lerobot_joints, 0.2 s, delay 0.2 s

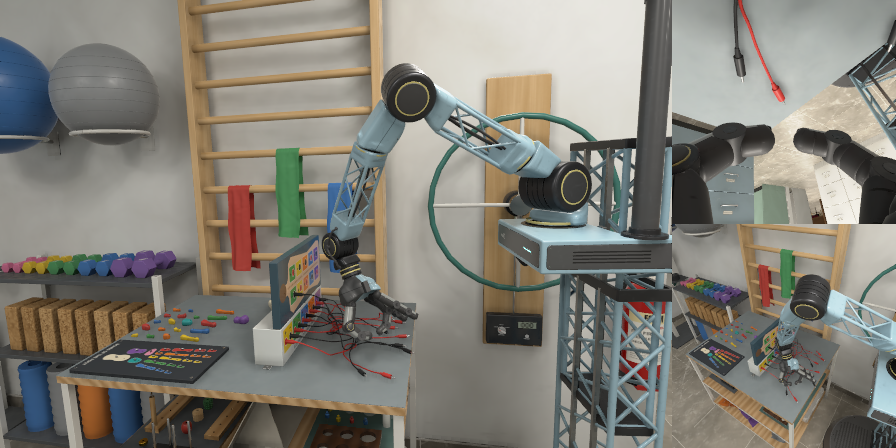R joints -25 56 -29 112 -127 -55 -76, 558 87 907, -35 27 -90, -82 -55 15, 16, tips 0 -20 158, 30 125 157, 0 18 160, -30 125 157. Torso joints 664. Camera 542 1211 1394, 10 -98 -15, -99 -10 -4
{"j1.pos": -24.7, "j2.pos": 56.4, "j3.pos": -29.3, "j4.pos": 111.5, "j5.pos": -126.5, "j6.pos": -54.6, "j7.pos": -75.5, "grip.pos": 10, "thumb_x.pos": 0.0, "thumb_y.pos": -20.4, "thumb_z.pos": 157.8, "index_x.pos": 30.3, "index_y.pos": 124.7, "index_z.pos": 156.7, "middle_x.pos": 0.0, "middle_y.pos": 18.5, "middle_z.pos": 160.0, "ring_x.pos": -30.3, "ring_y.pos": 124.6, "ring_z.pos": 157.2, "t1.pos": 664.4}

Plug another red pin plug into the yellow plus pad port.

{"j1.pos": -27.8, "j2.pos": 59.4, "j3.pos": -25.4, "j4.pos": 110.6, "j5.pos": -131.8, "j6.pos": -48.4, "j7.pos": -88.8, "grip.pos": 10, "thumb_x.pos": 0.0, "thumb_y.pos": -20.3, "thumb_z.pos": 157.8, "index_x.pos": 30.3, "index_y.pos": 124.5, "index_z.pos": 156.9, "middle_x.pos": 0.0, "middle_y.pos": 18.7, "middle_z.pos": 160.0, "ring_x.pos": -30.3, "ring_y.pos": 124.5, "ring_z.pos": 156.8, "t1.pos": 664.5}
